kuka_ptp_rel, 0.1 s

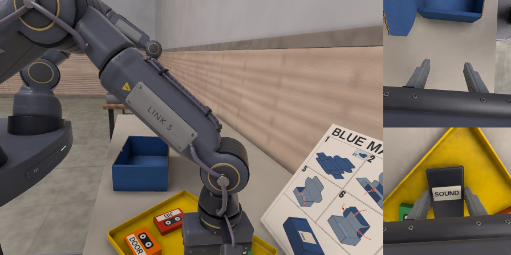R joints -1 64 -29 63 7 52 71, 603 -313 25, 0 0 -100, -100 -6 0, 56. L joints 31 21 18 100 -17 59 -95, 434 314 192, 0 -21 -98, -100 0 1, 58. Torso joints 549. Base. Camera 524 -588 397, 9 94 -32, 100 -8 6

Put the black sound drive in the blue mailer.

R: PTP_REL {A1 -0.80, A2 -1.40, A3 -0.06, A4 1.32, A5 -0.45, A6 0.30, A7 -0.62}
R: GRIP(52.1)
